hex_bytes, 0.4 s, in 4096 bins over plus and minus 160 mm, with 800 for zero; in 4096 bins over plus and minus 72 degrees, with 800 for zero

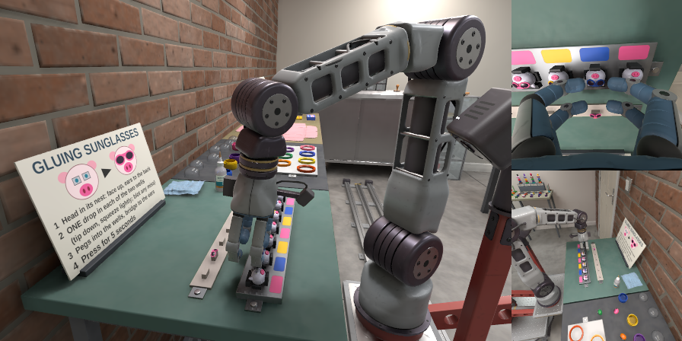R -6 303 448, -7 100 3, -20 1 -98, 28, tips 18 -22 131, 18 22 131, -18 21 130, -18 -22 130. Camera 332, 0 32 95, 100 -1 0

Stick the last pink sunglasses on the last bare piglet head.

6BA7E978A7F081B801C2E80080080080080E7FF80081E8058007EB7FE
